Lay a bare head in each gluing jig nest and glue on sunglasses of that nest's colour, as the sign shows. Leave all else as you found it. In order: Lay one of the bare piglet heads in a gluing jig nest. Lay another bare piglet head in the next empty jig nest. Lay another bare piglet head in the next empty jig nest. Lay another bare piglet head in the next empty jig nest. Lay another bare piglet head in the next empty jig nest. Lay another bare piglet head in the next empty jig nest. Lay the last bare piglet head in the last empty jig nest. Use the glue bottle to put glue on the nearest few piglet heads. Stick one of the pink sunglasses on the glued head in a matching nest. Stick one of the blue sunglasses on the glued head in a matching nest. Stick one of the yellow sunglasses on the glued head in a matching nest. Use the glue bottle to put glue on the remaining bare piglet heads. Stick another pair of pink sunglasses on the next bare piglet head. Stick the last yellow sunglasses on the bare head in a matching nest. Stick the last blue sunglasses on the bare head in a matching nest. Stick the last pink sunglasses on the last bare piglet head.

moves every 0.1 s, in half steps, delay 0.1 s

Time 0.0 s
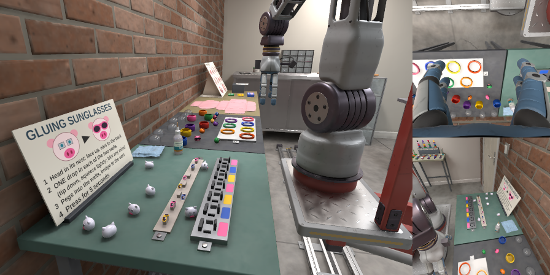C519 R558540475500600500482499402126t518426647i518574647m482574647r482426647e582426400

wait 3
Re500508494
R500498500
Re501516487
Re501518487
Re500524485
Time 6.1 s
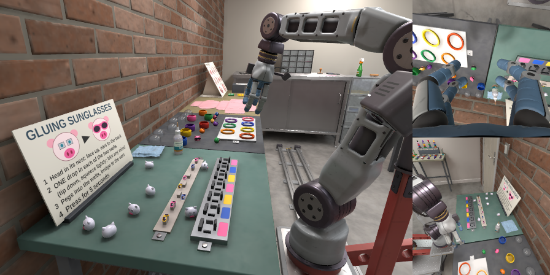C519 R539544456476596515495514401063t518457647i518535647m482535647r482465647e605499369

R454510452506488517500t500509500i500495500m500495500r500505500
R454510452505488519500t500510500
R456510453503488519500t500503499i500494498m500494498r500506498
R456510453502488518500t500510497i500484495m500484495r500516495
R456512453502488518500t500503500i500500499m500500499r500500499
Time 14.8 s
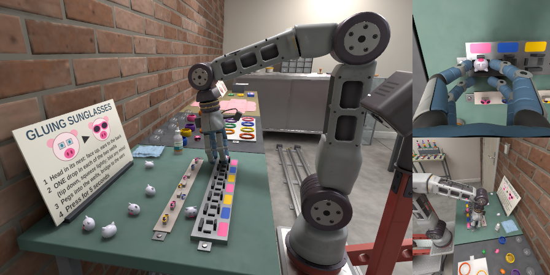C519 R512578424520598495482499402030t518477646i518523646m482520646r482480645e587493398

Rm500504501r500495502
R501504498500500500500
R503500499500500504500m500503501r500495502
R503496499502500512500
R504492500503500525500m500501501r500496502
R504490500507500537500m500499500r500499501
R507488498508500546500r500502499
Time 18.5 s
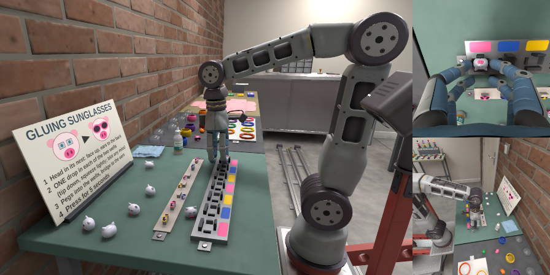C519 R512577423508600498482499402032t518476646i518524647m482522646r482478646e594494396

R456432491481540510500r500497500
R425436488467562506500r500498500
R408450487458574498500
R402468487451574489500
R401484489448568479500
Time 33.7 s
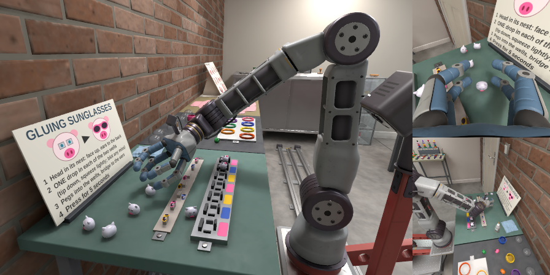C519 R467571379439542433427501568038t518473647i518527647m482527647r482473647e582494400

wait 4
R502510501
R502520501
R500528500
R500528500t500502500i500498500m500498500r500502500
R500522500t500506500i500495500m500494500r500505500
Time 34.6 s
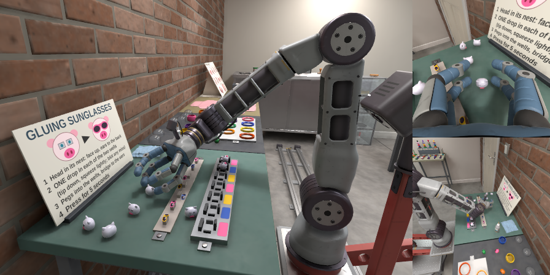C519 R467576379439542433427501568038t518473647i518527647m482527647r482473647e580494400

R500512500t500509500i500491500m500491500r500509500
R500504500t500506500i500490500m500493500r500511500
Rt500506500i500495500m500495500r500505500
Rt500502500m500498500r500501500
Rt500504498i500496498m500493497r500506497
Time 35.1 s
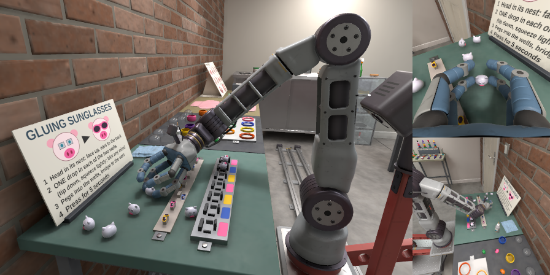C519 R467578379439542433427501568019t518482647i518517647m482521647r482480647e578494401

Rt500505498i500492497m500489496r500510496
Rt500505498
Rt500503499
Rt500499500i500501500m500492498r500508498
R500498500t500499500i500501500m500490497r500509497
R500492500t500500499i500500499
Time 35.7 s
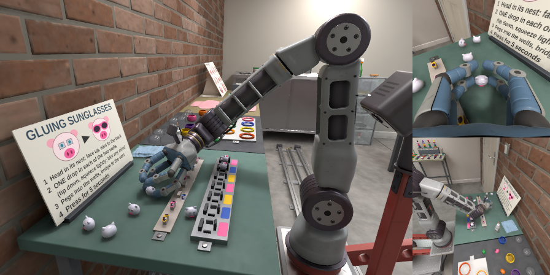C519 R467578379439542433427501568006t518488645i518510644m482519647r482481646e578494401

R506478502498500495500t500501500i500499500r500510497
R514464508494500487500t500501500i500499500
R533464515491502468500
R549474524489504446500
R559486530493508431500
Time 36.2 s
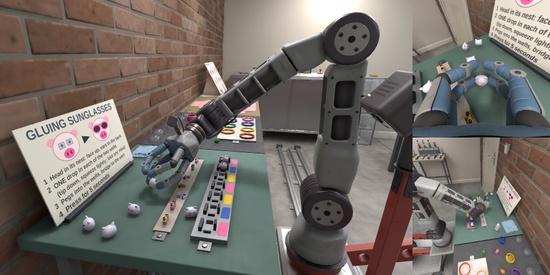C519 R470572381443545432428511568006t518488645i518510644m482519647r482481646e583493400

R561492531500514423500
R560496528512518421500
R561498526520522422500
R559502525528526425500
R558502523534532430500
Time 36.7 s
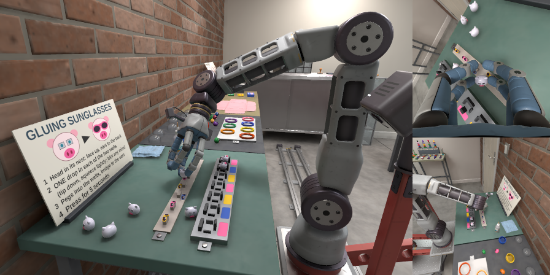C519 R486571388473575440457546577006t518488644i518510644m482519647r482481646e588493398

R557504520542534437500
R557504520548536444500
R555506519553536452500
R551508518554534461500
R538510513541524473500
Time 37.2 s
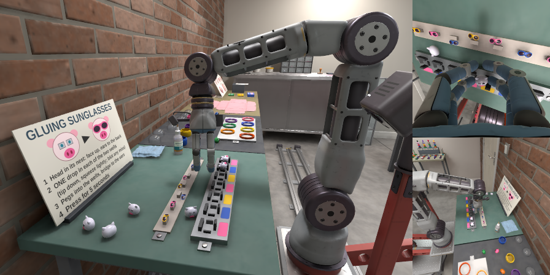C519 R502572395507597476504523597006t518488644i518510644m482519647r482481646e590494398

R520510508526516482500
R509506504
R504502501
hold
hold
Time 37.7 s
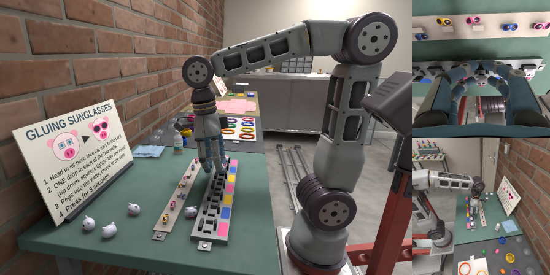C519 R508574398518598496518501598006t518488644i518510644m482519647r482481646e589493399

hold
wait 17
R500506500501500498500
R500514500
R500520500
R500520500
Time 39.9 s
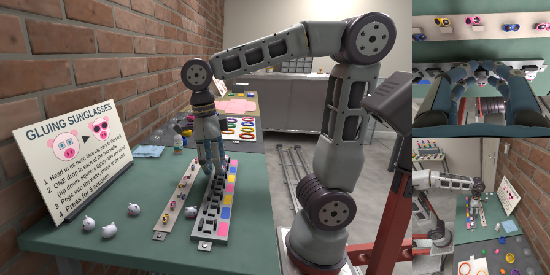C519 R508576398519598496518500598006t518488644i518510644m482519647r482481646e588493399

R498514499t500497501i500503501m500493498r500506498
R498508499502500501500t500492501i500509502m500499499r500501499
Rt500490502i500513503m500503500r500497500
Rt500492501m500504500r500496500
Rm500504500
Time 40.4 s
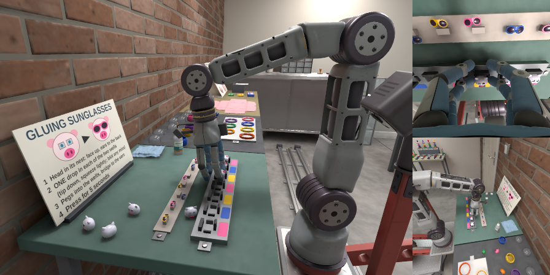C519 R508579398519598497518500598024t518480646i518519646m482521647r482479646e587493399

Rm500502500
hold
R502498501499500502500
R502494501500500506500
R503492499502500516500r500501500
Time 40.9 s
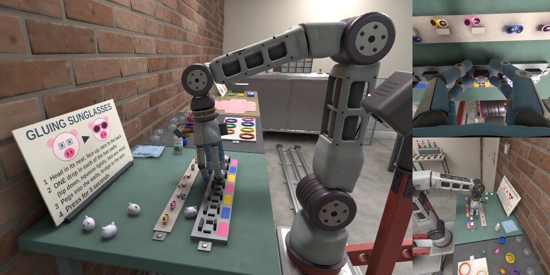C519 R508578398518598497518500598030t518477646i518523647m482524647r482476647e588493399

R505488498506500528500
R507490498508500535500
R506496500507498537500
R504504500505498530500t500503500i500496500m500496500r500503500
R503504499t500504500i500494500m500495500r500505500
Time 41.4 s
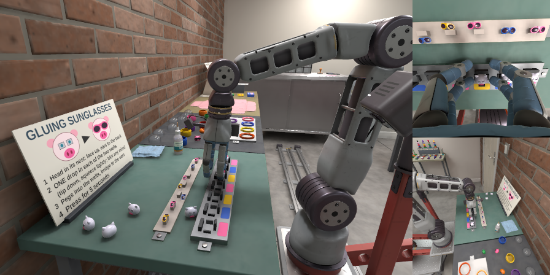C519 R508577398492600501517500598030t518477646i518523647m482524647r482477647e604495399

Rt500504500m500495500r500505500
R498502499t500504500i500495500m500495500r500505500
Rt500504501m500499500r500499500
Rt500501500i500497499m500496499r500503499
Rt500503498i500493497m500491497r500509497
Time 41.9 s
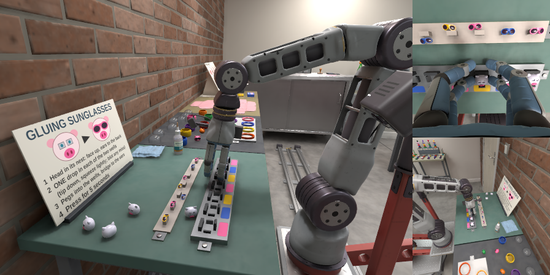C519 R508577398488599502517500598016t518484647i518516647m482521647r482480647e608496399

Rt500503497i500492496m500489496r500511496
Rt500503498
Ri500497499r500510497
hold
hold
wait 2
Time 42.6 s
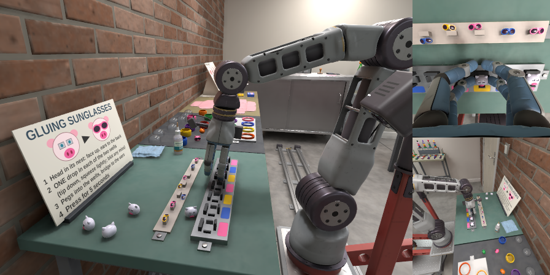C519 R508577398488599502517500598005t518487644i518508643m482520647r482481646e608496399

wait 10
R500498500
R500494500
R496492500496502488500
R493494502494504472500
R492504503492502465500
R495512502493502469500
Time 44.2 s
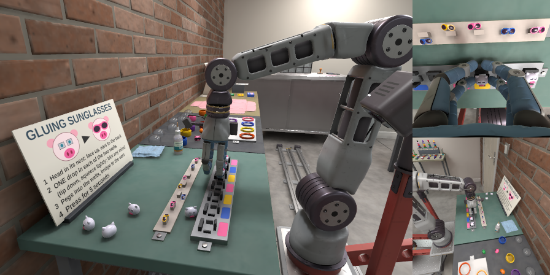C519 R508576398497600500519501598005t518487644i518508643m482520647r482481646e602495399

R497514501495502481500t500498501i500504501m500493498r500506498
Rt500493502i500510502m500499499r500500499
R500502500t500491502i500514503m500503500r500496500
Rt500492501i500512502m500504500r500496500
Rt500496501
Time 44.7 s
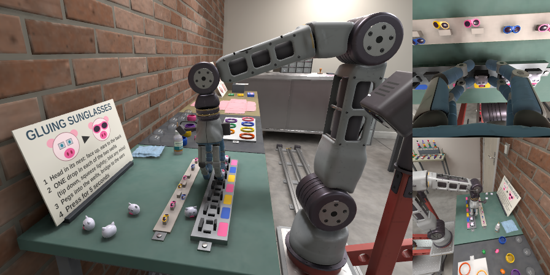C519 R507578398512599496520501598023t518480646i518518646m482521646r482479646e592494399

hold
hold
R500496500
R501490498t500498500i500502500m500501500r500498500
R498474493504498506500t500496500i500504500m500503500r500497500
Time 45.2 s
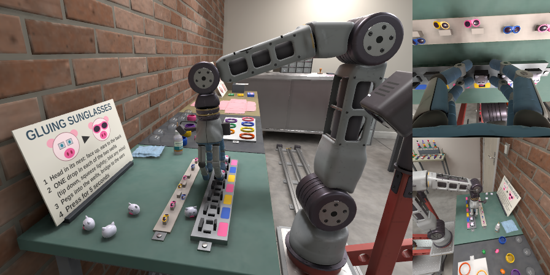C519 R507578398512599496520501598030t518477647i518523646m482524647r482476646e592494399

R495460481507498514500m500503500r500497500
R485458457515498527500
R474466434520496536500
R468476417520496542500
R463486408514498546500
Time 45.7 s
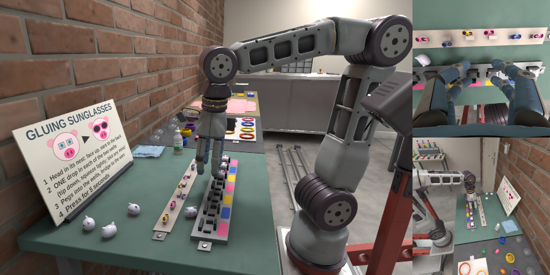C519 R504570390495600506518495598038t518473647i518527646m482527647r482473647e600494401

R460496400506502550500
R458506395500502549500
R462518401495502541500
R467528420495502530500
R478526453496502516500
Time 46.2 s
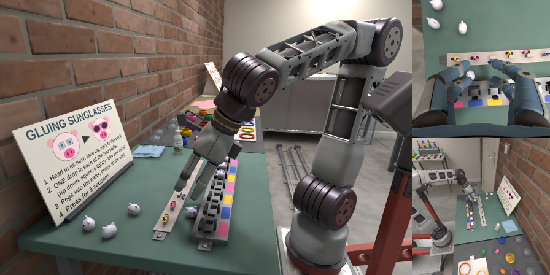C519 R493570364455589511521498598038t518473647i518527646m482527647r482473647e600495407

R489520479
hold
hold
hold
hold
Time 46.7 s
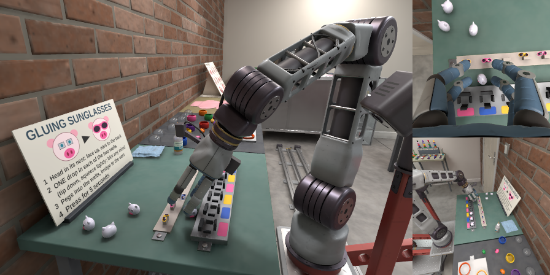C519 R491573359451587511522500598038t518473647i518527646m482527647r482473647e596494406

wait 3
R500510500
R500520500
R500528500
R499528502t500502500i500499500m500498500r500502500
R499522502t500505500i500495500m500494500r500505500
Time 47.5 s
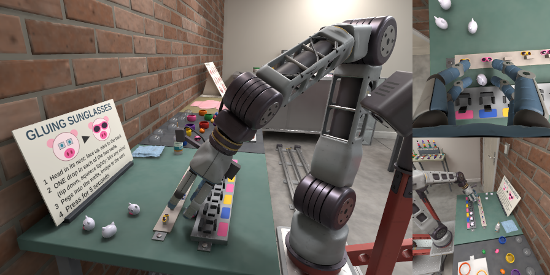C519 R491576359451587511522500598038t518473647i518527646m482527647r482473647e595494405

R500512500t500509500i500492500m500491500r500508500
Ri500490500m500493500r500510500
Rt500505500i500496500m500495500r500505500
Rt500504500i500496500m500495500r500505500
Rt500502499i500498499m500496499r500503499
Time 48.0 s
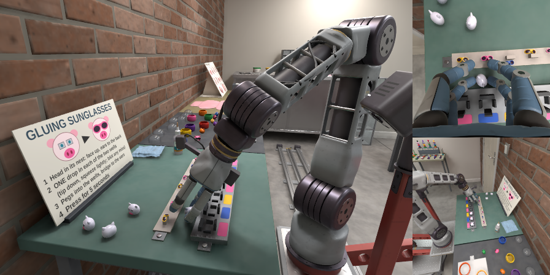C519 R491579360452587511522500598020t518482647i518518646m482519647r482482647e594494405

Rt500505498i500493498m500492497r500508497
Ri500493497m500491496r500509496
Ri500494498
hold
R500498500
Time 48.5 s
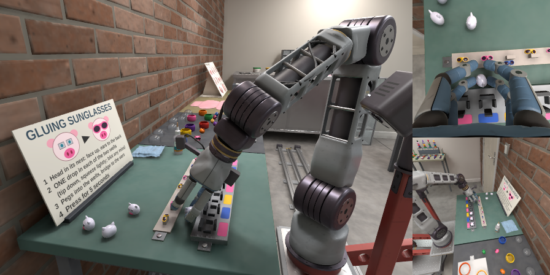C519 R491579360452587511522500598008t518488645i518511644m482517646r482483646e594494405

R500492500
R488476504497496501500
R472460511497492501500
R440458521497480497500
R407472530497468492500
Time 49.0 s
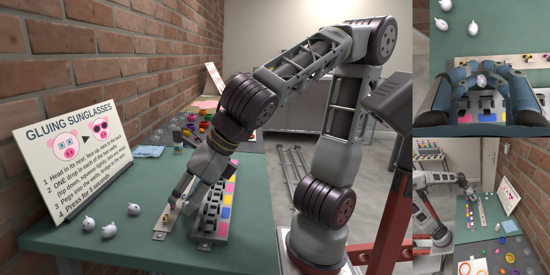C519 R489575360451587508519502598006t518488645i518510644m482517646r482483646e595494405

R384488534498458493500
R380498537498452499500
R383508535500448504500
R385518536503448510500
R407530528503456510500
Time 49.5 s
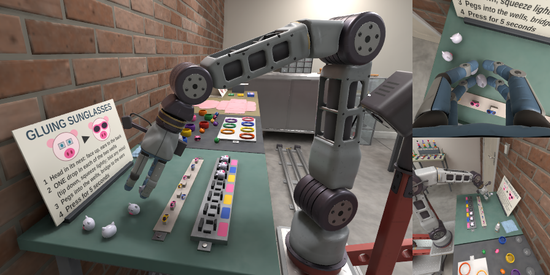C519 R462572367454588489484504599006t518488645i518510644m482517646r482483646e579494397

R437538518502470505500
R469534507503484503500t500498500i500503501m500494498r500506498
R488522502t500492501i500509502m500502500r500498500
Rt500487502i500515503m500508501r500492501
Rt500488501i500514502m500509500r500491500
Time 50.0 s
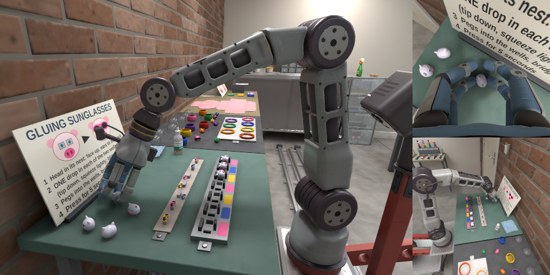C519 R447579371454587480462501592011t518485645i518513644m482518646r482482646e565496396

Rt500492501i500510501m500508500r500492500
hold
Rm500502500r500498500
hold
R500496500
R500490500497500501500
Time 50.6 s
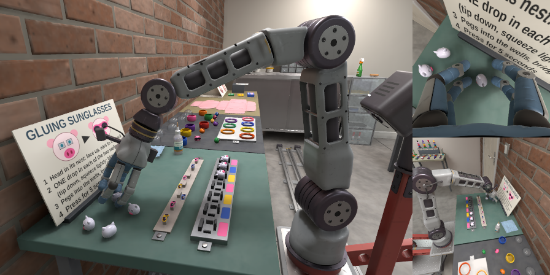C519 R447579371454586480462501592038t518473647i518527646m482527646r482473646e565496396

R501476503493504506500
R503466503486510514500
R507470505473524530500
R510482506466534542500
R512488507474540550500
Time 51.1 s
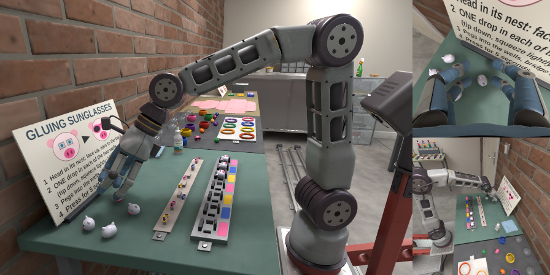C519 R447573371444579476469507595038t518473647i518527646m482527646r482473646e572494397

R512492503488538551500
R512496498502536548500
R510496496508536544500
R506498496508544535500
R504498495502552527500
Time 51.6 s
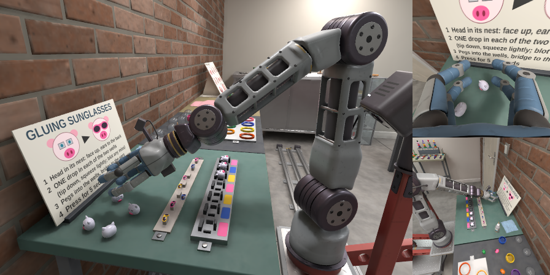C519 R449571372412546493497509600038t518473647i518527646m482527646r482473646e583493398

R502502494505562519500
R500502494510566513500
R498506493511566504500
R496506494509560499500
R496508494508546497500
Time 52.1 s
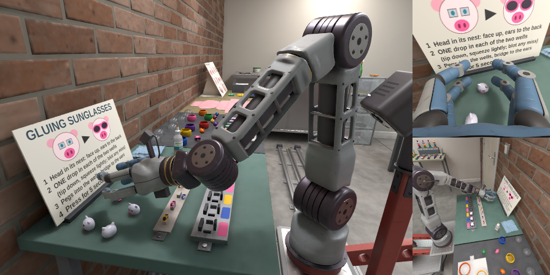C519 R450570373412532537540505591038t518473647i518527646m482527646r482473646e568496388

R497508497505528498500
R498504499503514499500
hold
hold
hold
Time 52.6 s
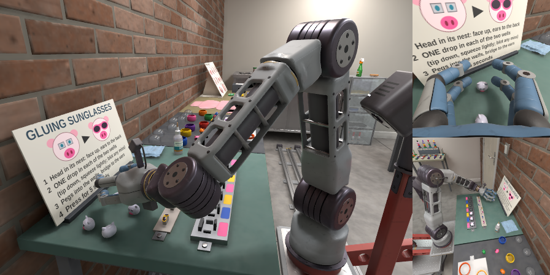C519 R450572372428531562565500576038t518473647i518527646m482527646r482473646e559499379

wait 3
R500510500
R500520500
R500528500
R500528500t500502500i500499500m500499500r500501500
R500522500t500506500i500495500m500495500r500505500
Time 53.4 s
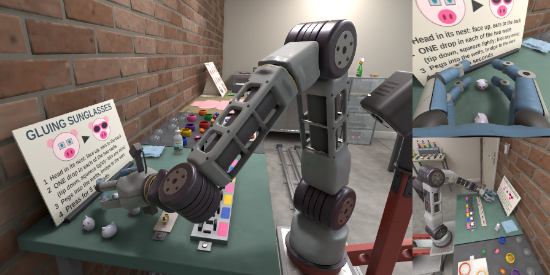C519 R450575372427531561565500576038t518473647i518527646m482527646r482473646e557500378

R500512500t500509500i500492500m500492500r500508500
Ri500489500m500490500r500510500
Rt500505500i500495500m500496500r500504500
Rt500504500i500495500m500501500r500499500
Rt500502499i500498499m500496499r500504499
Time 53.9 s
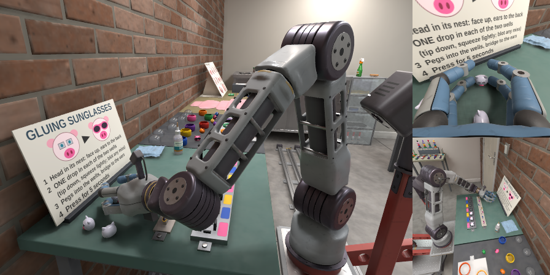C519 R450578372427531562565500576021t518482647i518519647m482520647r482480647e556500377

Rt500505498i500493497m500490497r500510497
Ri500493497m500489497
R500498500i500496498m500491497
R500494500i500498499m500491497r500509497
R504484501499496502500i500499500
